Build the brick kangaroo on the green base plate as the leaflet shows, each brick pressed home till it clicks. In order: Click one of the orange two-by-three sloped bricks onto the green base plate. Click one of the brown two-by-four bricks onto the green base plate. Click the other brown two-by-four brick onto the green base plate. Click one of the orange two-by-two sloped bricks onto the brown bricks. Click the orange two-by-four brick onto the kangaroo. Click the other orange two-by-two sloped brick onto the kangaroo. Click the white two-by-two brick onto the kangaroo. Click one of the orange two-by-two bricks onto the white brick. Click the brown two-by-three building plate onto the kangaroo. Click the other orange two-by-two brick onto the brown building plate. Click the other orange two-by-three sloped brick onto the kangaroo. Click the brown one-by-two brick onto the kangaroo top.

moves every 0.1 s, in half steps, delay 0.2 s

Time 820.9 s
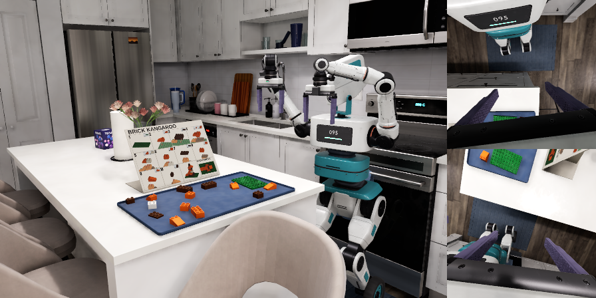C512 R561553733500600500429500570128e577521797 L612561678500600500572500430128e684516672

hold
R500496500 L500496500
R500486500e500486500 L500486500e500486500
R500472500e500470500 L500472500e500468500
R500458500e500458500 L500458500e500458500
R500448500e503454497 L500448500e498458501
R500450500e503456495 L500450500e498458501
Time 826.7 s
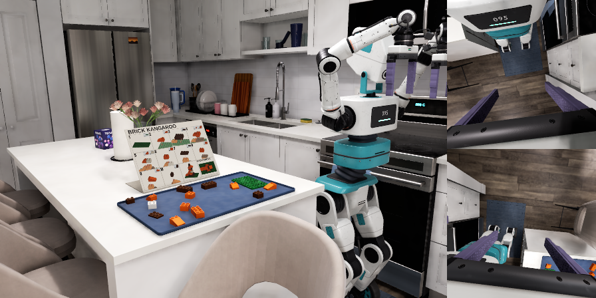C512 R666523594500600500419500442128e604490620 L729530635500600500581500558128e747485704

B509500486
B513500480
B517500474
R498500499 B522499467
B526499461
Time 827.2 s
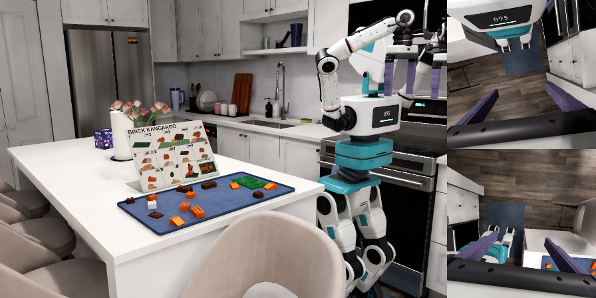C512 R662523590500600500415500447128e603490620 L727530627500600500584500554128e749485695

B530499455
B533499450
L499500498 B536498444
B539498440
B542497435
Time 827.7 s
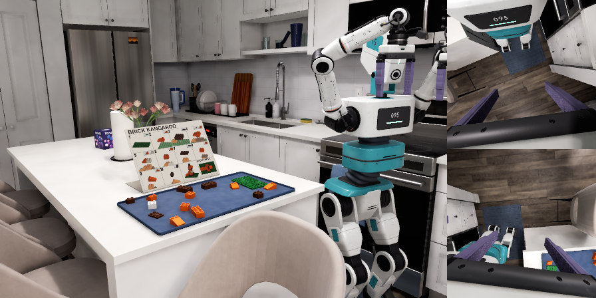C512 R650523579500600500407500463128e597491618 L721530603500600500593500538128e755485666

B545497431
R498500501 B548497427
B550497424
B551496422
B552496420
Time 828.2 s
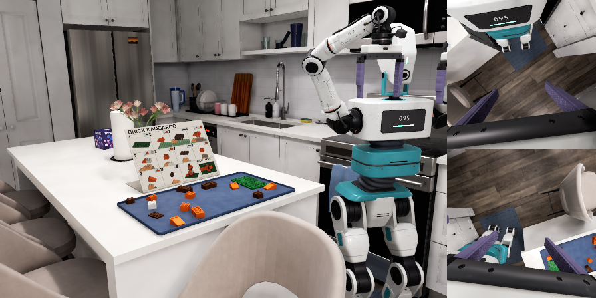C512 R629523565500600500401500488128e588491618 L704530570500600500599500512128e753485622

B554496417
L498500501 B555496416
B555495416
B554495416
B554496416
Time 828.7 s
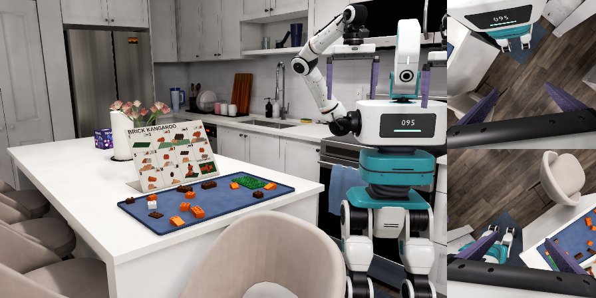C512 R601523557500600500402500520128e578491620 L673530539500600500598500480128e736485573

B554496417
B553496419
B552496421
B550497423
B548497426
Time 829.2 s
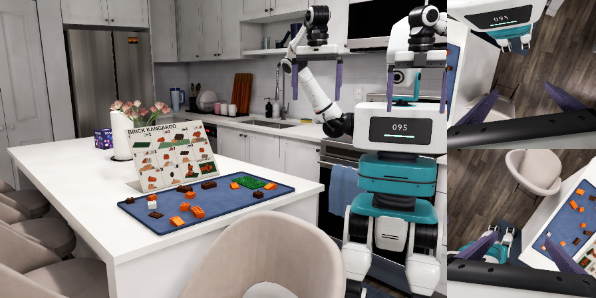C512 R572523559500600500413500549128e570491625 L635530519500600500587500451128e705485531

B545497430
B543497434
B540498439
B537498443
R502500499 B534498448
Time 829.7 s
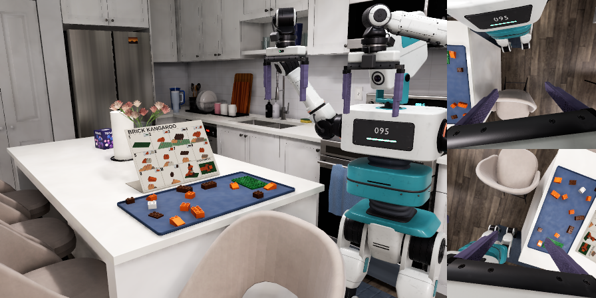C512 R549523567500600500429500570128e564491632 L599530512500600500572500430128e670485506

B530499454
B526499460
B523499465
B519500471
R500500500 L502500499 B514500478
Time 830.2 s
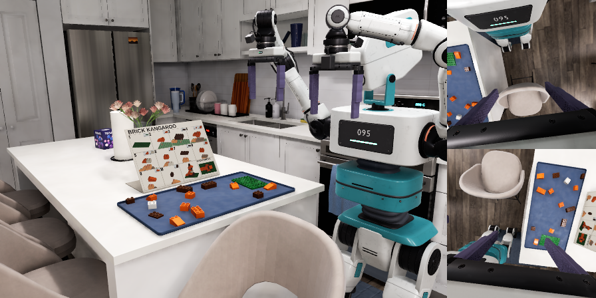C512 R535523575500600500441500581128e561491636 L576530512500600500559500419128e645485494

B510500485
R502498499 B506500492
hold
B500500499
R502500499 B501500497
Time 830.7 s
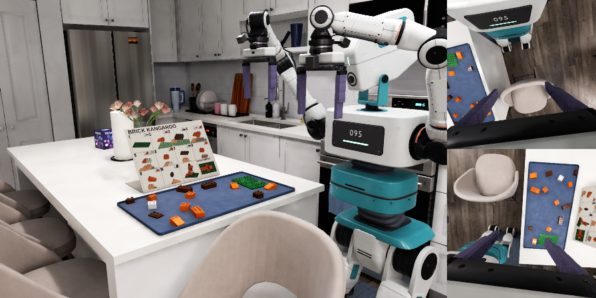C512 R531523578500600500446500584128e561490638 L569530513500600500555500416128e637485491

B503500496
B504500495
B504500493
B505500492
B506500491
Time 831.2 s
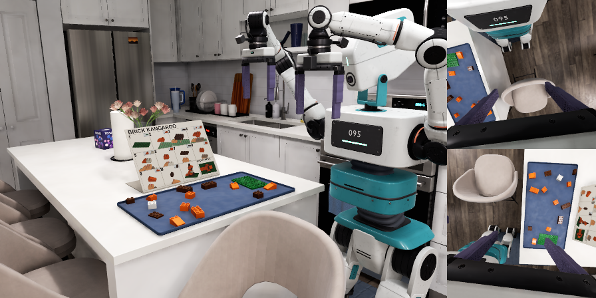C512 R530523579500600500447500585128e561490638 L567530513500600500553500415128e635485491

B507500490
B508500488
B508500487
B509500487
B509500486
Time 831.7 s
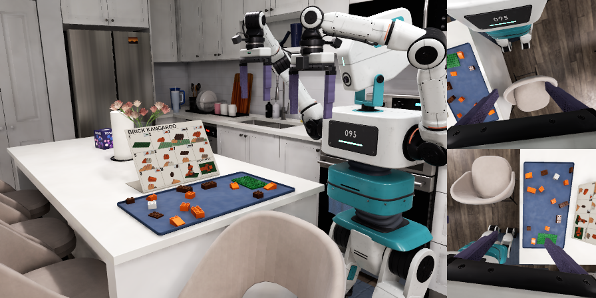C512 R528523581500600500451500587128e560490639 L561530515500600500550500413128e628485489

B510500485
B510499485
B510499484
B510500484
B511500484
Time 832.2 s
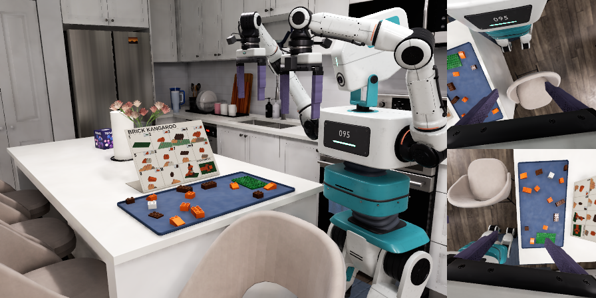C512 R524523585500600500456500590128e559490641 L553530517500600500545500411128e619485487

B511500484
B511500483
B510500483
B510500484
B510500485
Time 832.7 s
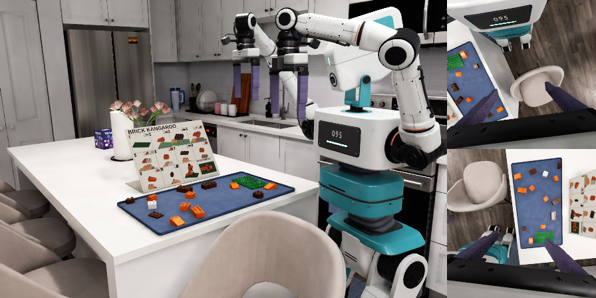C512 R520523589500600500461500592128e559490643 L545530519500600500539500408128e609485486

B510500485
B510500486
B509500487
B508500487
B507500488
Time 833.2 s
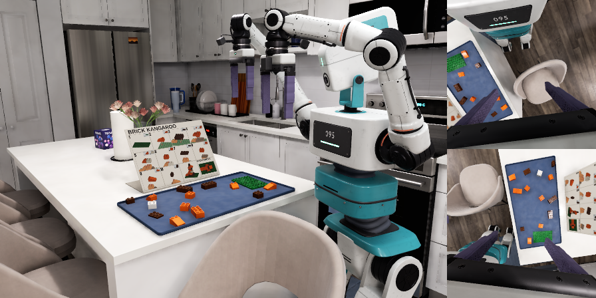C512 R516523593500600500466500594128e559490645 L538530522500600500534500406128e599485485

B507500490
B506500491
B505500492
B505500493
B504500494
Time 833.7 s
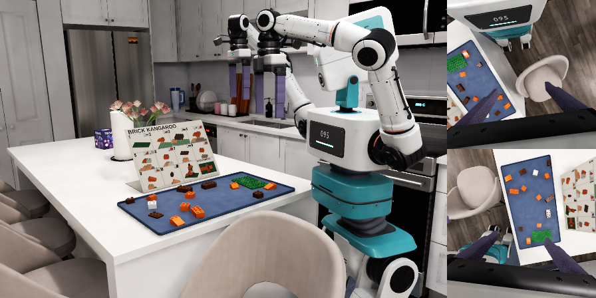C512 R514523596500600500470500595128e559490646 L533530524500600500530500405128e593485485

B503500496
B502500497
hold
hold
hold
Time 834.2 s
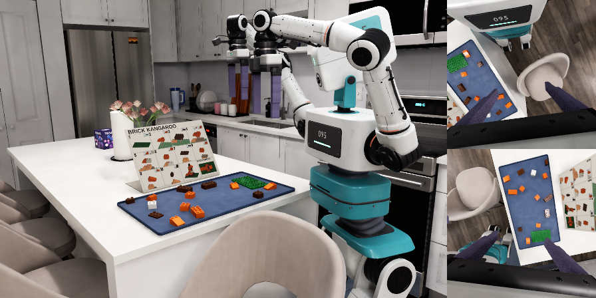C512 R514523597500600500472500596128e558490646 L531530525500600500529500404128e591485485

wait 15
B500500499
B500500495
B500500489
B500500482
B500500475
R501500502 B500500468
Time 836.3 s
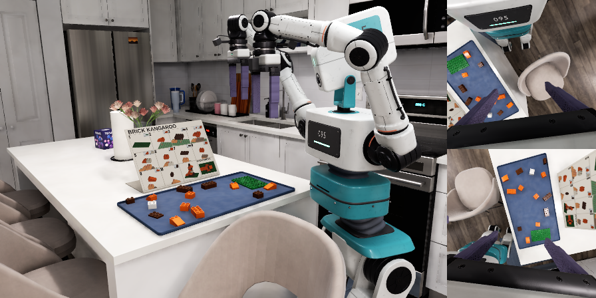C512 R515523600500600500475500597128e561490648 L530530527500600500526500403128e588485485

B500500461
L501500502 B500500455
B500500449
B500500444
B500500439
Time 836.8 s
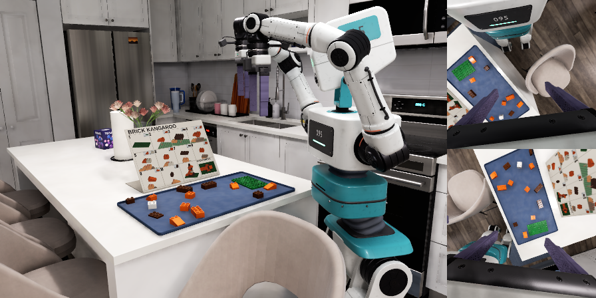C512 R522523616500600500490500599128e575490656 L526530541500600500510500401128e577485491

R501500502 B500500434
L499500502 B500500430
B500500427
B500500423
B500500420
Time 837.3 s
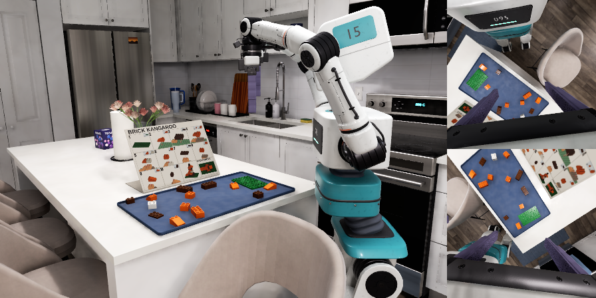C512 R540523638500600500515500599128e601491664 L524530565500600500485500401128e561485504

B500500419
B500500418
B500500416
B500500416
R502500499 B500500416
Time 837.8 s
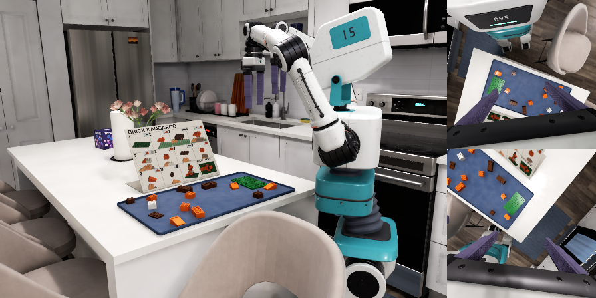C512 R567523658500600500545500589128e634491664 L530530594500600500455500411128e546485524

B500500417
B500500419
B500500421
B500500424
B500500427
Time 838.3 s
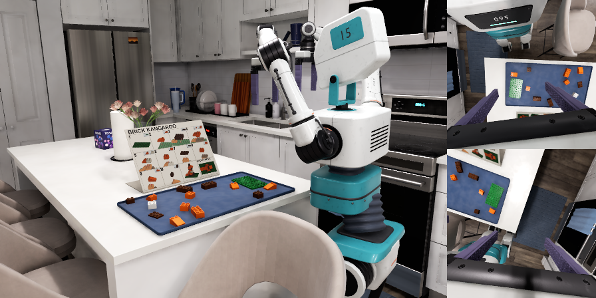C512 R600523669500600500570500571128e665491653 L545530619500600500430500429128e539485548

B500500431
B500500435
L499500498 B500500440
R498500501 B500500445
B500500451
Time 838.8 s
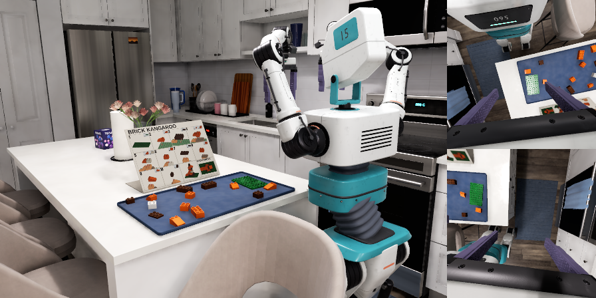C512 R629523670500600500586500551128e687491638 L562530635500600500414500449128e538485568

B500500457
B500500463
B500500469
B500500476
L498500501 B500500483
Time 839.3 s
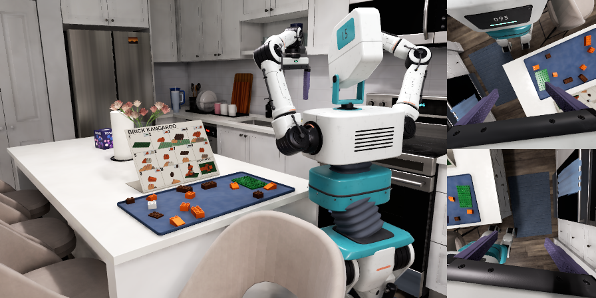C512 R646523667500600500593500537128e699491626 L575530643500600500407500463128e540485580

R496500499 L498500499 B500500490
hold
R498500501
hold
hold
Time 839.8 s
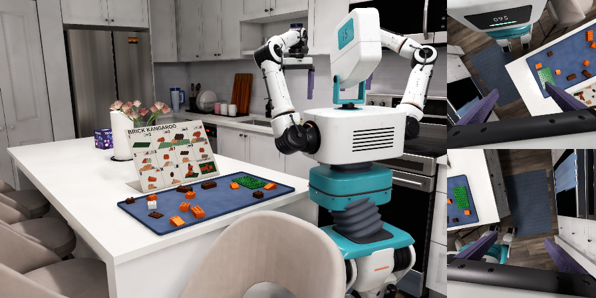C512 R649523666500600500594500533128e700490623 L577530644500600500406500466128e541485583

L498500499500498500460
L495502497500492500460
L490506495500480500460
L483516491500468500460e480500487
L475530487500456500460e464504484
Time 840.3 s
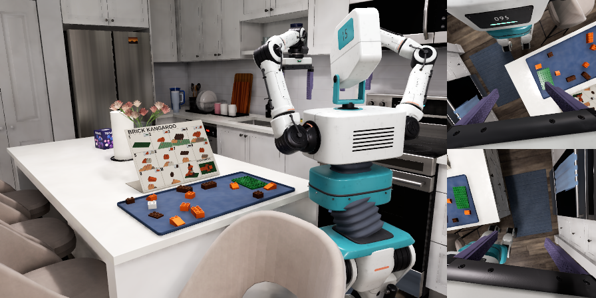C512 R649523666500600500594500533128e700490623 L576531643500600500409500460105e540485582

L468544483500448500460e452508485
L466558483500444500469e444514486
L466568483500442500500e437522492
L468580483500440500500e438526494
L468588483500440500500e439528493
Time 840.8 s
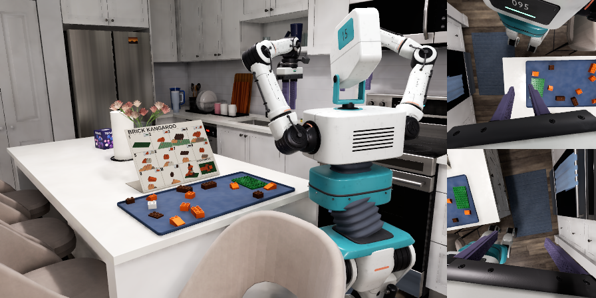C512 R649523666500600500594500533128e700490623 L568544639500600500438500422038e526488578

L465594481500442500500e443532496
L466598483500442500500e448532495
L466602483500440500500e453534497
L468604483500440500500e458534498
L467604481500442500500e463528496
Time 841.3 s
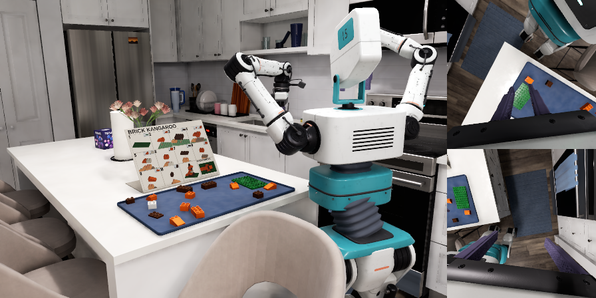C512 R649523666500600500594500533128e700490623 L559570634500600500489500401038e511497577

L467600481500442500500e463534501
L468596483500446500500e459544508
L471592486500452500500e462548511
L481584491500464500500e465548517
L488574493500476500500e475544520
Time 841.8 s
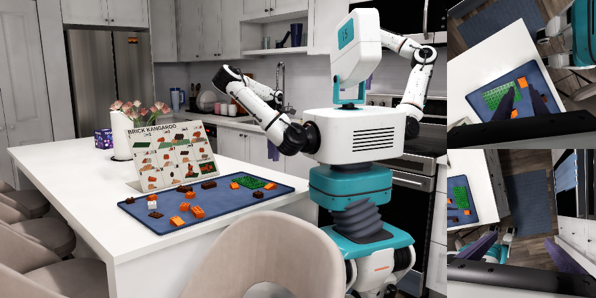C512 R649523666500600500594500533128e700490623 L550598630500600500539500408038e501507578

L493562498e481540520
L498552499500496500500e485538519
L500536500e489526514
L500522500
hold
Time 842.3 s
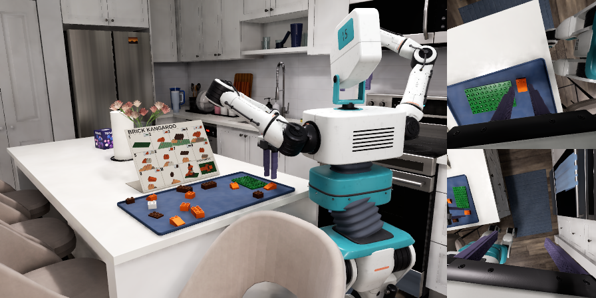C512 R649523666500600500594500533128e700490623 L549614629500600500550500413038e496518584

L500502500
hold
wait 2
L502512499
L502522499
L502528499
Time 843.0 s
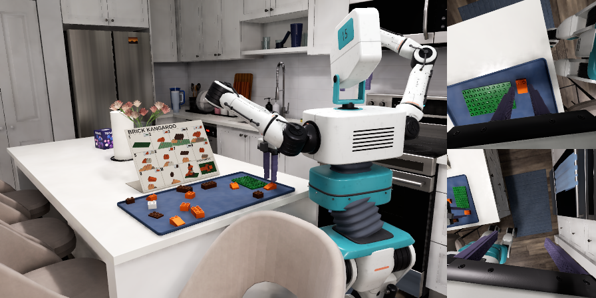C512 R649523666500600500594500533128e700490623 L549616629500600500550500413038e496518585

L500526500502500499500e492522509
L499522498e489526505
L500516500500500500462e491522505
L500510500
hold
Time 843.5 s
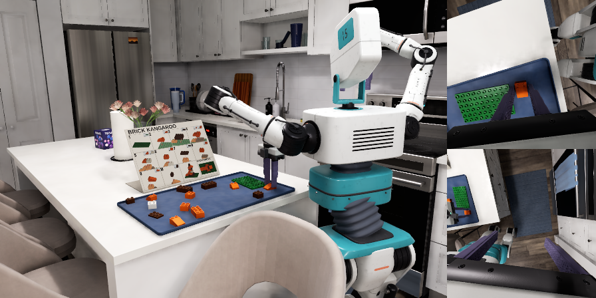C512 R649523666500600500594500533128e700490623 L549622629500600500549500413038e494524587

hold
L500500500
hold
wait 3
L500490500
L499482502500502500500
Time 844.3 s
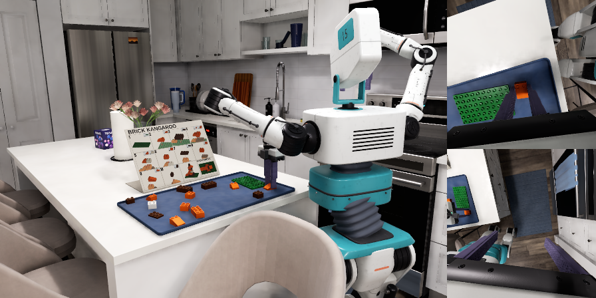C512 R649523666500600500594500533128e700490623 L549623629500600500550500413030e494524587

L493476506500510500500
L488474514500520500500
L476482526500536500500
L467494535500548500500
L462500541500556500500
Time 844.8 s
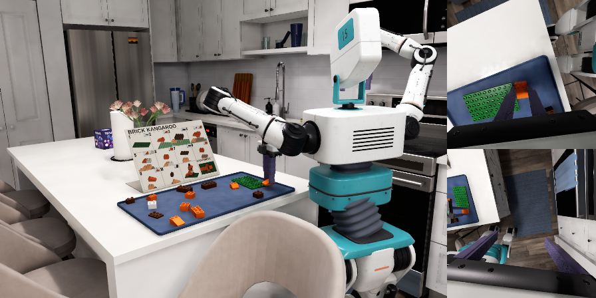C512 R649523666500600500594500533128e700490623 L546617632500600500535500406030e493524585

L461500543500560500500e497512505
L461502543501562502500
L461500543502562501500
L461500543502562499500
L459500546500562500500
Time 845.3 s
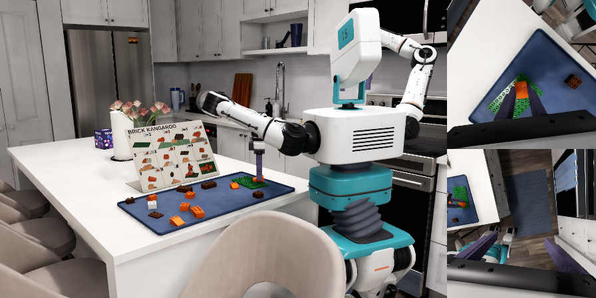C512 R649523666500600500594500533128e700490623 L536617643500600500480500402030e492528586

L461500545501562502500
L461500543501562502500
L462500541501558502500e506506515
L465502537500554500500
L474502531502542499500
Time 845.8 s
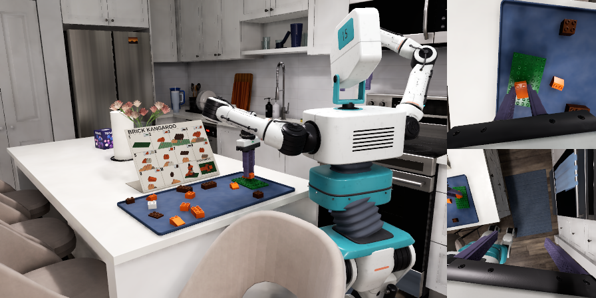C512 R649523666500600500594500533128e700490623 L525617655500600500431500428030e492533590

L483502520502528499500
L492502509501516502500
L497502503
L500504500
hold
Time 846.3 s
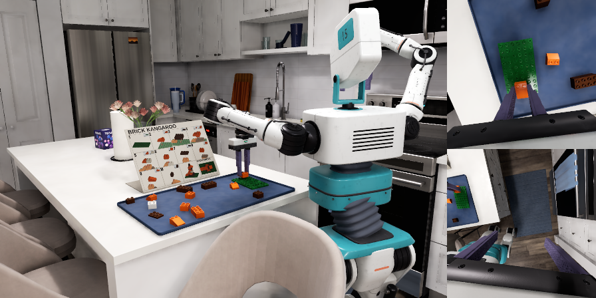C512 R649523666500600500594500533128e700490623 L521618660500600500416500447030e493535592

L500502500
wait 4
L500502500
L500506500
L500508500
L500508500
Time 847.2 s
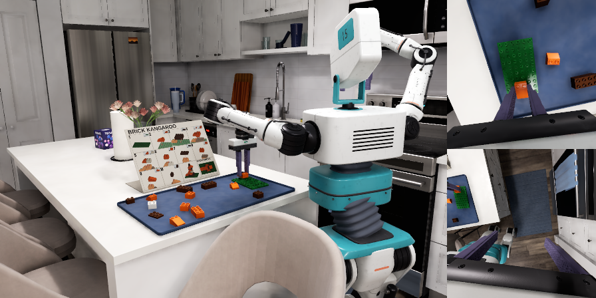C512 R649523666500600500594500533128e700490623 L521618660500600500416500446030e493535592

L500506500
L500508500
L500510500
L499516498
L499522498
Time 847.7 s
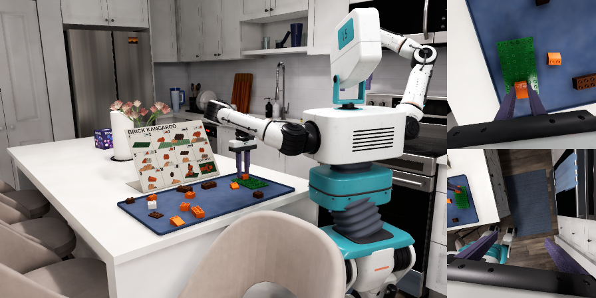C512 R649523666500600500594500533128e700490623 L521620660500600500416500446030e493536592

L499528498499500498500
L499534498
L499538498
L499540498
hold
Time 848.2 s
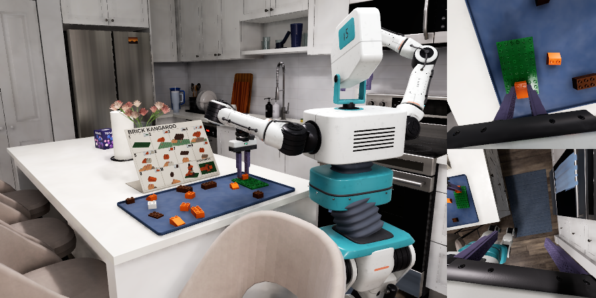C512 R649523665500600500594500533128e700490623 L521620660499600500416499446030e493536593

hold
L499520498
L500502500500500500500
L500498500
L500498500501500498500
hold
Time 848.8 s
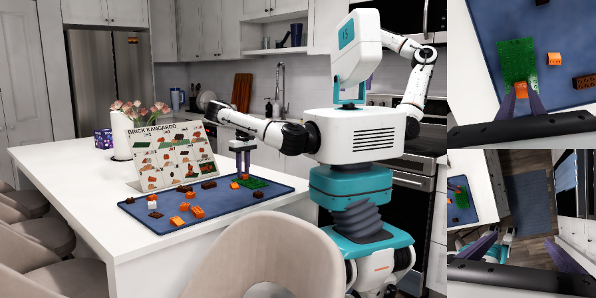C512 R649523666500600500594500533128e700491623 L521620660499600500415499447030e493536593

hold
L500502500
L500506500
L499512498
L499522498
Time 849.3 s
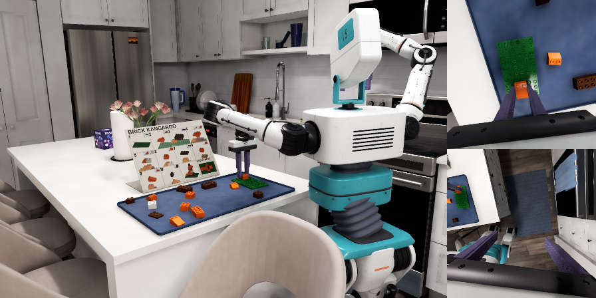C512 R649523666500600500594500533128e700490623 L521620660500600500416501446030e493536592

L499530498
L499538498e502508506
L499540498499500498500
hold
hold
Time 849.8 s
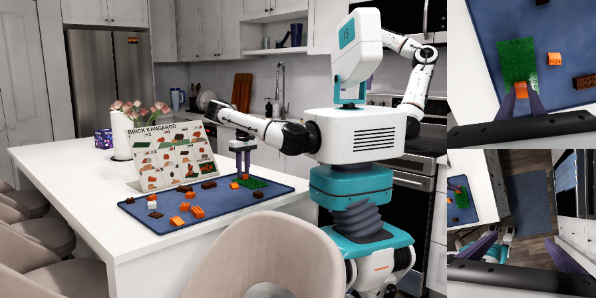C512 R649523665500600500594500533128e700490623 L521620660499600500416500446030e493535593

L499518498499500498500
L500502500
L500498500
hold
L499498498
hold
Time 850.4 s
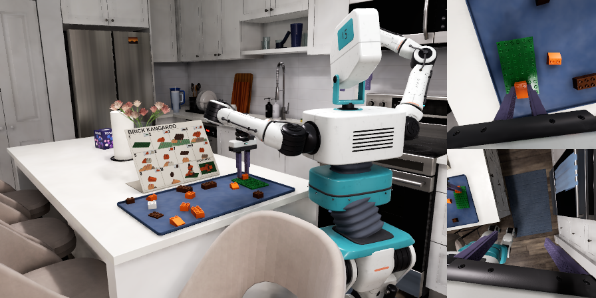C512 R649523666500600500594500533128e700491623 L521620660500600500416500446030e493535592

L500502500
L500506500
L500514500
L500520500
L500528500
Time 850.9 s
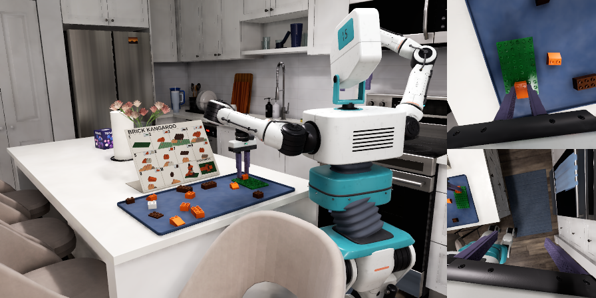C512 R649523665500600500594500533128e700490623 L521620660500600500416500446030e493536592

L500534500
L500532500
hold
hold
L500516500
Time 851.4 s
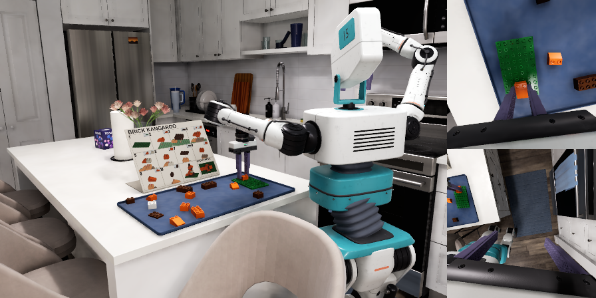C512 R649523665500600500594500533128e700490623 L521621660500600501416500446030e493536592

L500502500500500500513
L500500500
hold
hold
hold
hold
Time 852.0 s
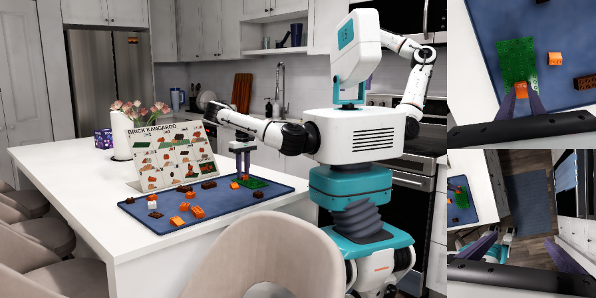C512 R649523666500600500594500533128e700491623 L521621660500600501416500446041e493536592

L500498500
L500490500
L500480500
L500474500
L498472499500500500506
